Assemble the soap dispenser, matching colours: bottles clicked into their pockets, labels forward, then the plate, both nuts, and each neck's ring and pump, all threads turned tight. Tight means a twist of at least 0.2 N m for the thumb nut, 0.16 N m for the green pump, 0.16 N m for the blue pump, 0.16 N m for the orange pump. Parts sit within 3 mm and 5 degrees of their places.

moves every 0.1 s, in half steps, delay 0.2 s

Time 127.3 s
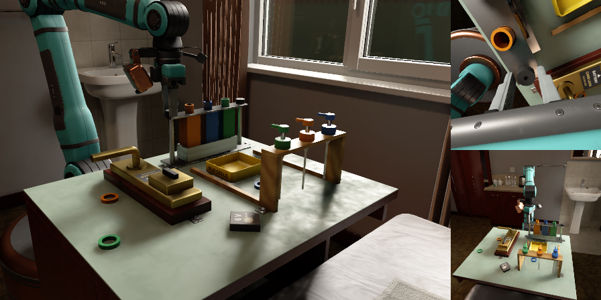C519 R463562495500600500563501422035

R498498501499360498500
R498498501499360498500
R498498501499360498500
R498498500500360500500
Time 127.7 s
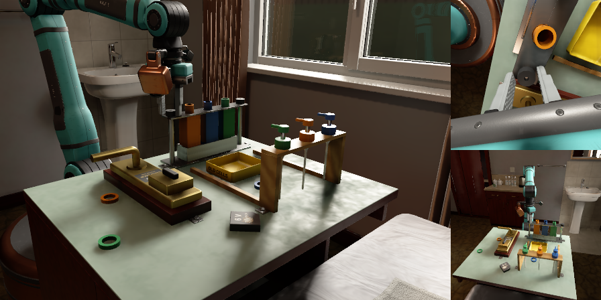C519 R463562495500600500600500493035

R500498500500360500500
R499498502500360500500
R499498502501360498500
R499498501501360499500
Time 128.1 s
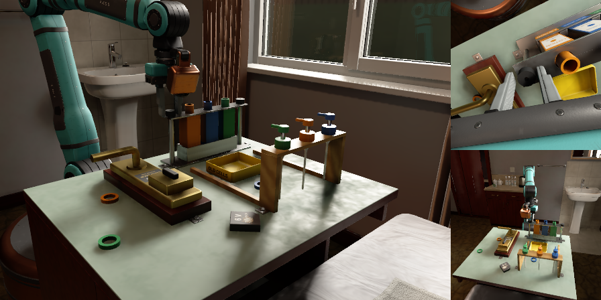C519 R463562495499600500573501569035

R498498501500360500500
R498498501500360500500
R498498500500360500500
R498498500500360500500
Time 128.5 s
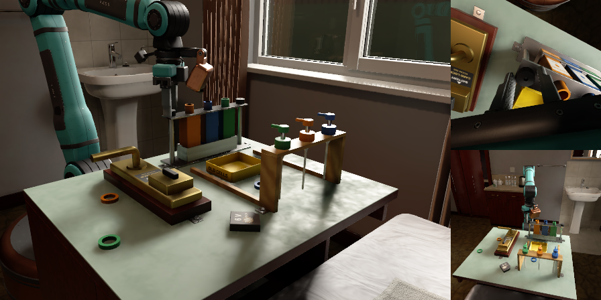C519 R463562495499600500499500600035

R498498502500360498500
R499498502501360498500
R499498502500360500500
R499500501500360500500
